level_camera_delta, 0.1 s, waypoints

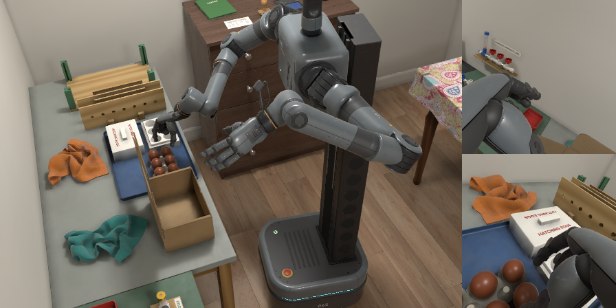R -338 1358 1550, -16 94 -31, -83 4 56, 35, tips 17 11 124, 27 81 125, 6 44 75, -13 40 66. L -98 970 1082, -75 57 34, 42 1 91, 96, tips 17 13 122, 29 -106 123, 6 -107 125, -18 -107 121. Base. Camera 1456, -4 68 73, 100 6 0

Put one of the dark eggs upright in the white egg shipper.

R500523500499499500501t500500500i500500500m500500500r500500500 L500500500 B500500500
